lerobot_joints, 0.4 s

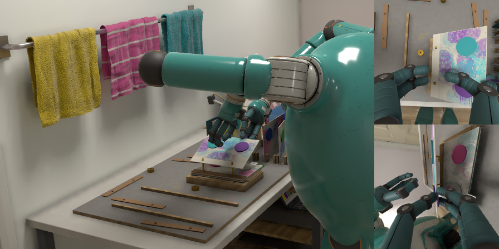R joints 93 57 -107 105 -4 31 -109, 376 6 139, -21 85 -49, 15 -47 -87, 0, tips 0 -6 145, 12 7 146, -12 7 146. L joints 94 53 -84 136 -112 89 29, 365 122 151, 37 10 -92, 25 -97 -1, 27, tips 0 23 130, 12 -21 131, -12 -21 131. Torso joints 483. Base. Camera -787 1270 655, 72 -64 -26, -67 -73 -7
{"right_j1.pos": 93.4, "right_j2.pos": 56.6, "right_j3.pos": -106.6, "right_j4.pos": 105.4, "right_j5.pos": -4.5, "right_j6.pos": 31.4, "right_j7.pos": -108.9, "right_grip.pos": 0, "right_thumb_x.pos": 0.0, "right_thumb_y.pos": -6.3, "right_thumb_z.pos": 144.9, "right_index_x.pos": 11.5, "right_index_y.pos": 7.1, "right_index_z.pos": 146.0, "right_middle_x.pos": -11.5, "right_middle_y.pos": 6.7, "right_middle_z.pos": 146.1, "left_j1.pos": 94.2, "left_j2.pos": 53.4, "left_j3.pos": -83.6, "left_j4.pos": 136.0, "left_j5.pos": -112.1, "left_j6.pos": 89.5, "left_j7.pos": 28.9, "left_grip.pos": 21, "left_thumb_x.pos": 0.0, "left_thumb_y.pos": 22.9, "left_thumb_z.pos": 129.7, "left_index_x.pos": 11.5, "left_index_y.pos": -21.3, "left_index_z.pos": 131.0, "left_middle_x.pos": -11.5, "left_middle_y.pos": -21.3, "left_middle_z.pos": 131.1, "t1.pos": 483.1, "forward.pos": 0.0, "left.pos": 0.0, "turn_left.pos": 0.0}

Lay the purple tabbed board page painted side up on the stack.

{"right_j1.pos": 94.6, "right_j2.pos": 56.2, "right_j3.pos": -107.8, "right_j4.pos": 105.7, "right_j5.pos": -5.2, "right_j6.pos": 30.4, "right_j7.pos": -108.0, "right_grip.pos": 0, "right_thumb_x.pos": 0.0, "right_thumb_y.pos": 10.8, "right_thumb_z.pos": 135.9, "right_index_x.pos": 11.5, "right_index_y.pos": -7.3, "right_index_z.pos": 139.1, "right_middle_x.pos": -11.5, "right_middle_y.pos": -7.6, "right_middle_z.pos": 139.3, "left_j1.pos": 94.1, "left_j2.pos": 53.4, "left_j3.pos": -83.6, "left_j4.pos": 136.0, "left_j5.pos": -112.1, "left_j6.pos": 89.5, "left_j7.pos": 28.8, "left_grip.pos": 21, "left_thumb_x.pos": 0.0, "left_thumb_y.pos": 22.9, "left_thumb_z.pos": 129.7, "left_index_x.pos": 11.5, "left_index_y.pos": -21.4, "left_index_z.pos": 130.9, "left_middle_x.pos": -11.5, "left_middle_y.pos": -21.4, "left_middle_z.pos": 131.0, "t1.pos": 483.2, "forward.pos": 0.1, "left.pos": -0.1, "turn_left.pos": 0.0}
